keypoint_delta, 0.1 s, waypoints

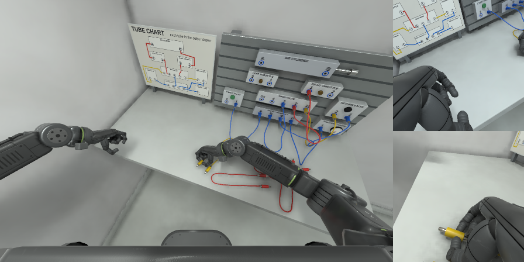R 19 613 301, -39 84 -37, -69 0 73, 2, tips 14 28 89, 15 48 90, 6 37 60, -8 34 53, -18 33 48. L -290 492 307, 34 93 -15, -40 0 -92, 14, tips 14 -21 90, 14 -59 91, 5 -37 62, -8 -34 56, -18 -33 51. Base. Head 0 52. Camera 613, 0 78 62, 100 0 0

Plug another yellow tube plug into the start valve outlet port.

R499500500498499503504499497t502512494i503487493m500500498r500500499l501500500 L499500501500500494503500503t501500500i500501500m500500500r500500500l500500500 B500500500 E500499
